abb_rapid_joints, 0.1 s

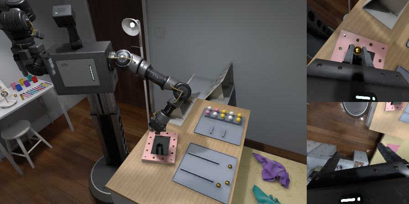R joints 163 4 -121 98 -52 69 -172, 383 -51 742, 0 0 -100, 0 100 0, 110. L joints 43 63 -102 110 -73 -12 133, 107 435 111, -60 3 -80, 6 100 -1, 22. Torso joints 915. Base. Camera 1128 472 1100, -81 -5 -59, -1 100 -6
T_ROB_R: MoveAbsJ [163.4,4.3,-120.6,98.1,-52.2,69.2,-172.3], vmax, fine, tool0;
T_ROB_R: g_MoveTo 110.0;
T_ROB_L: MoveAbsJ [43.3,63.2,-102.0,110.2,-73.2,-12.2,132.6], vmax, fine, tool0;
T_ROB_L: g_MoveTo 22.5;
Set_torso [915.1];
Set_base [0.0,0.0,0.0];

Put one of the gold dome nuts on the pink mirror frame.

T_ROB_L: MoveAbsJ [40.0,60.5,-100.9,110.9,-70.9,-10.5,141.1], vmax, fine, tool0;
T_ROB_L: g_MoveTo 12.7;
